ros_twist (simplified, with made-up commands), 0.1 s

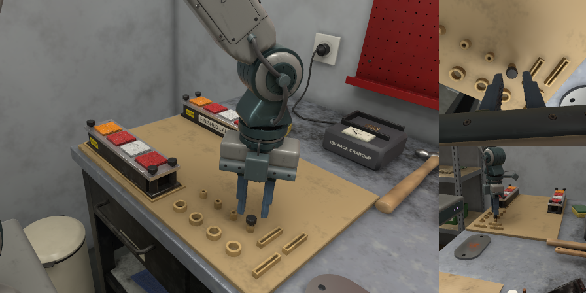R 459 -30 63, 0 -1 -100, 60 -80 1, 26. Base. Camera 110 -321 415, 60 65 -48, 75 -66 5

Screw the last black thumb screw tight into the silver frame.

twist: {linear: {x: -0.001, y: 0.005, z: -0.033}, angular: {x: 0.00, y: 0.00, z: 0.00}}
gripper: {position: 0.026}
cmd_vel: {linear: {x: 0.000, y: 0.000}, angular: {z: 0.00}}
